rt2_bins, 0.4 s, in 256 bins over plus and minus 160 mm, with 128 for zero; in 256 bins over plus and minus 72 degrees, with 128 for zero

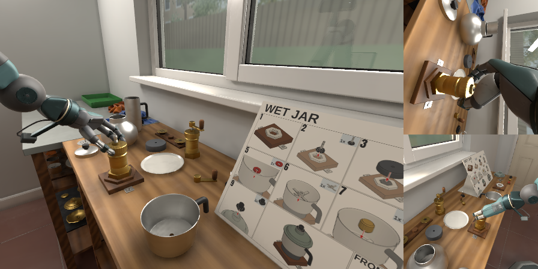R 560 74 908, 50 -40 -76, 63 78 0, 56, tips 16 12 124, 24 83 126, 7 82 126. Base. Camera 398 -480 1152, 62 70 -36, 75 -66 2

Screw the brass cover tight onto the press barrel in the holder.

0 131 128 128 159 163 89 151 129 135 128 127 126 128 128 125 127 128 128 128
